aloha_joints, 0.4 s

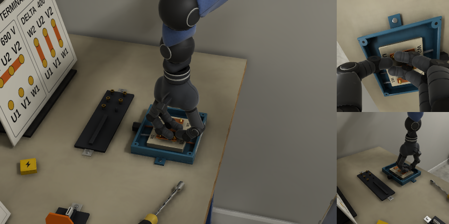R joints 109 35 -117 122 -72 4 165, 637 -165 833, 1 -5 -100, 99 15 1, 0, tips 0 -11 160, 15 11 161, -15 1 156. Torso joints 592. Base. Camera -25 680 1718, 50 -62 -60, -77 -64 2
[1.909, 0.617, -2.035, 2.125, -1.255, 0.076, 2.881, 0.00, 0.000, -0.011, 0.160, 0.015, 0.011, 0.161, -0.015, 0.001, 0.156, 0.592, 0.000, 0.000, 0.000]

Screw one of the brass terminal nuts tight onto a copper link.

[1.927, 0.611, -2.051, 2.122, -1.241, 0.085, 2.567, 0.00, 0.000, -0.013, 0.160, 0.015, 0.014, 0.161, -0.015, 0.004, 0.156, 0.592, 0.000, 0.000, 0.000]
